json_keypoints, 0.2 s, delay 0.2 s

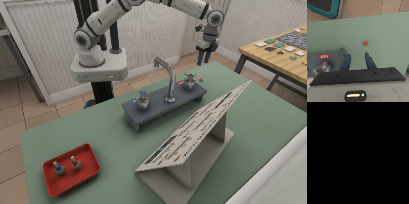R 340 615 963, 0 -1 -100, -42 91 -1, 42. Camera 1096 201 1414, -72 15 -68, 16 99 5
{"arm": {"points": [339.7, 616.3, 1082.5, 352.8, 587.1, 962.8, 326.8, 643.5, 962.3]}}

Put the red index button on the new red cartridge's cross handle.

{"arm": {"points": [317.7, 648.0, 1008.6, 330.8, 619.3, 888.7, 304.8, 675.7, 888.5]}}
